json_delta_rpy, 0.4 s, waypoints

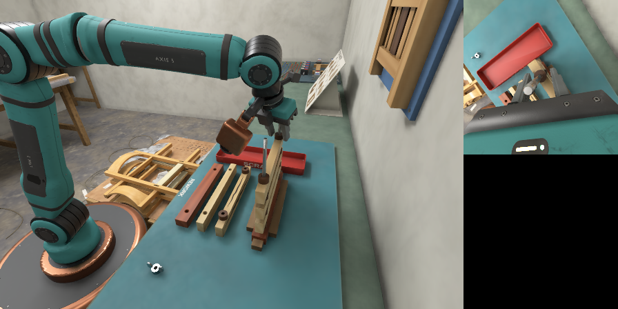R 793 272 969, 15 38 -91, 94 -35 0, 38. Camera 889 -302 1270, -33 78 -54, 93 36 -4

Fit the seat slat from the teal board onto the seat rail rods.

{"arm": {"position": {"x": -14.6, "y": -28.1, "z": 15.2}, "rotation": {"roll": -1.2, "pitch": 0.2, "yaw": 1.0}}}
